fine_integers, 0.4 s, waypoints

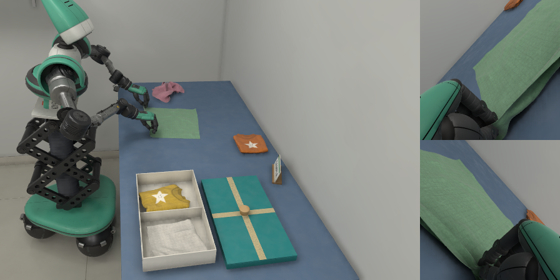R 450 -173 24, 29 0 -96, 92 26 28, 0, tips 15 44 124, 22 53 127, 2 47 125, -13 47 122, -28 49 109. L 426 103 25, 28 0 -96, -93 25 -27, 0, tips 15 -47 122, 22 -52 126, 5 -45 124, -12 -47 122, -28 -49 109. Base. Camera 356 -1834 990, 20 83 -52, 98 -19 7
45046,-17288,2413,17573,23015,2574,0,1513,4383,12438,2231,5344,12659,215,4736,12527,-1290,4707,12174,-2763,4896,10922,42615,10347,2494,-17816,22944,-2531,0,1461,-4681,12226,2195,-5151,12605,484,-4459,12416,-1218,-4676,12189,-2772,-4900,10915,0,0,0

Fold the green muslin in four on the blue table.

44857,-17309,2477,17598,23031,2510,0,1713,5484,11737,2031,5145,12459,315,5436,12427,-1290,5907,12274,-3063,5996,11122,42504,10404,2538,-17820,22971,-2492,0,1661,-5281,11826,2095,-4850,12405,384,-5559,12516,-1318,-5776,12289,-3072,-6000,11115,5,-15,-2
